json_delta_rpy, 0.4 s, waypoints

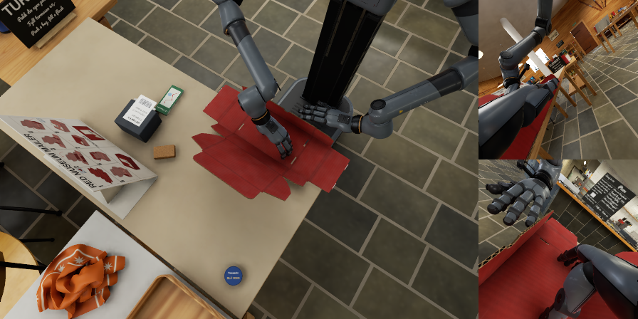R 514 50 817, 1 2 -100, 6 100 2, 96, tips 17 -10 121, 29 106 123, 6 109 124, -18 107 121. L 347 142 803, 12 -41 -91, -25 87 -42, 27, tips 58 -103 74, 33 -141 99, 6 -153 102, -22 -147 91. Base. Camera 930 245 1821, -26 -24 -93, -61 79 -4

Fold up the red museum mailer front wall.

{"right": {"position": {"x": -2.7, "y": -1.3, "z": -11.1}, "rotation": {"roll": -1.7, "pitch": 0.9, "yaw": 0.0}, "grip": 0.90, "thumb": {"thumb_x": -0.2, "thumb_y": 1.6, "thumb_z": 0.7}, "index": {"index_x": 0.0, "index_y": -0.3, "index_z": 0.1}, "middle": {"middle_x": 0.0, "middle_y": -4.4, "middle_z": 1.9}, "ring": {"ring_x": 0.0, "ring_y": -0.1, "ring_z": 0.0}}, "left": {"position": {"x": -59.6, "y": 17.2, "z": -22.6}, "rotation": {"roll": -0.2, "pitch": 0.4, "yaw": 0.2}, "thumb": {"thumb_x": -0.2, "thumb_y": -0.1, "thumb_z": 0.0}, "index": {"index_x": 0.3, "index_y": -3.0, "index_z": -4.4}, "middle": {"middle_x": 0.0, "middle_y": -0.1, "middle_z": -0.1}, "ring": {"ring_x": 0.0, "ring_y": 2.1, "ring_z": 3.8}}}
